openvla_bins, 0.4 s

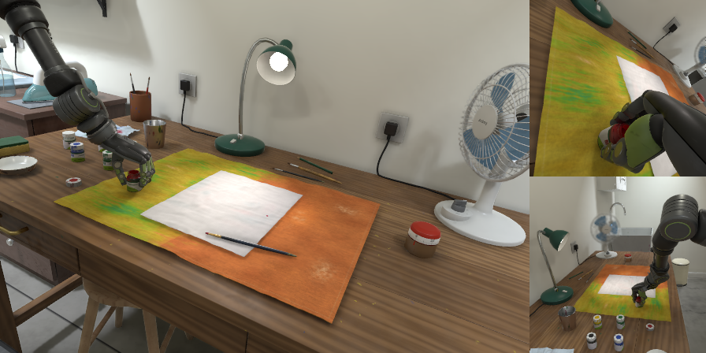R -318 6 847, -11 91 40, 92 -6 39, 27, tips 16 25 113, 25 68 113, 6 70 114, -11 63 111, -28 65 99. Camera 1162, 11 -91 -40

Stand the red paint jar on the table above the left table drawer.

127 131 129 128 128 128 38 127 125 129 128 129 129 128 128 128 128 128 128 128 128 128
